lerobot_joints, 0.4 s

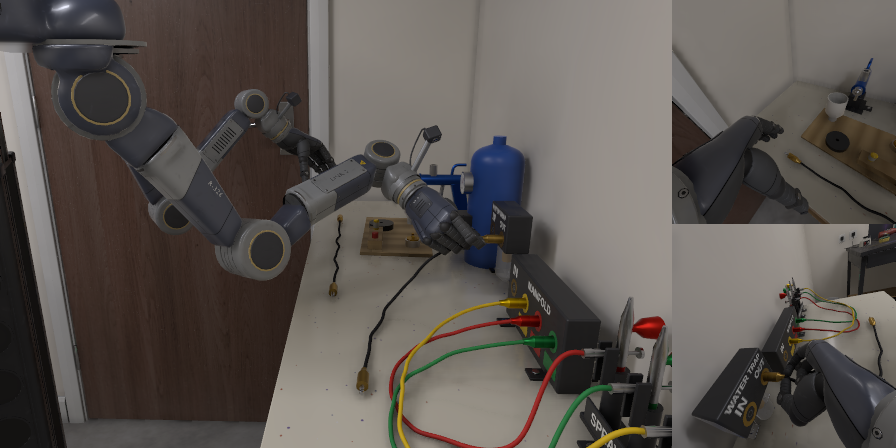R joints -4 43 -16 64 -52 -97 143, 635 -295 894, 70 -39 -59, -49 -87 0, 0, tips 17 43 104, 18 61 107, 6 45 63, -11 43 56, -22 41 51. L joints 7 27 -1 107 8 -90 35, 548 201 918, 22 -42 -88, -88 -47 0, 96, tips 15 12 123, 21 -106 124, 4 -106 125, -13 -107 122, -28 -104 102. Torso joints 522. Base. Camera 79 -946 1179, 39 87 -29, 91 -40 0
{"right_j1.pos": -3.6, "right_j2.pos": 42.6, "right_j3.pos": -15.7, "right_j4.pos": 63.5, "right_j5.pos": -51.6, "right_j6.pos": -97.4, "right_j7.pos": 143.0, "right_grip.pos": 0, "right_thumb_x.pos": 16.6, "right_thumb_y.pos": 42.7, "right_thumb_z.pos": 104.2, "right_index_x.pos": 18.1, "right_index_y.pos": 60.5, "right_index_z.pos": 106.8, "right_middle_x.pos": 6.2, "right_middle_y.pos": 45.2, "right_middle_z.pos": 62.8, "right_ring_x.pos": -10.5, "right_ring_y.pos": 43.0, "right_ring_z.pos": 55.7, "right_little_x.pos": -22.0, "right_little_y.pos": 41.4, "right_little_z.pos": 50.8, "left_j1.pos": 7.0, "left_j2.pos": 27.5, "left_j3.pos": -0.8, "left_j4.pos": 107.5, "left_j5.pos": 7.8, "left_j6.pos": -90.1, "left_j7.pos": 34.7, "left_grip.pos": 100, "left_thumb_x.pos": 15.0, "left_thumb_y.pos": 12.0, "left_thumb_z.pos": 123.1, "left_index_x.pos": 21.1, "left_index_y.pos": -105.6, "left_index_z.pos": 124.2, "left_middle_x.pos": 4.0, "left_middle_y.pos": -106.2, "left_middle_z.pos": 125.3, "left_ring_x.pos": -12.6, "left_ring_y.pos": -106.9, "left_ring_z.pos": 121.5, "left_little_x.pos": -28.2, "left_little_y.pos": -104.4, "left_little_z.pos": 102.2, "t1.pos": 522.3, "forward.pos": 0.0, "left.pos": 0.0, "turn_left.pos": 0.0}

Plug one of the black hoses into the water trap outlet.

{"right_j1.pos": -3.2, "right_j2.pos": 43.4, "right_j3.pos": -15.5, "right_j4.pos": 62.4, "right_j5.pos": -51.4, "right_j6.pos": -95.6, "right_j7.pos": 142.8, "right_grip.pos": 0, "right_thumb_x.pos": 22.4, "right_thumb_y.pos": 67.5, "right_thumb_z.pos": 81.5, "right_index_x.pos": 26.6, "right_index_y.pos": 25.3, "right_index_z.pos": 81.2, "right_middle_x.pos": 6.2, "right_middle_y.pos": 45.3, "right_middle_z.pos": 62.9, "right_ring_x.pos": -10.7, "right_ring_y.pos": 43.2, "right_ring_z.pos": 55.3, "right_little_x.pos": -21.3, "right_little_y.pos": 40.5, "right_little_z.pos": 51.4, "left_j1.pos": 6.9, "left_j2.pos": 27.6, "left_j3.pos": -0.9, "left_j4.pos": 107.0, "left_j5.pos": 7.7, "left_j6.pos": -89.9, "left_j7.pos": 34.8, "left_grip.pos": 100, "left_thumb_x.pos": 15.0, "left_thumb_y.pos": 12.0, "left_thumb_z.pos": 123.1, "left_index_x.pos": 21.1, "left_index_y.pos": -105.6, "left_index_z.pos": 124.2, "left_middle_x.pos": 4.0, "left_middle_y.pos": -106.2, "left_middle_z.pos": 125.3, "left_ring_x.pos": -12.6, "left_ring_y.pos": -106.9, "left_ring_z.pos": 121.5, "left_little_x.pos": -28.2, "left_little_y.pos": -104.4, "left_little_z.pos": 102.2, "t1.pos": 522.5, "forward.pos": -0.1, "left.pos": 0.0, "turn_left.pos": 0.0}
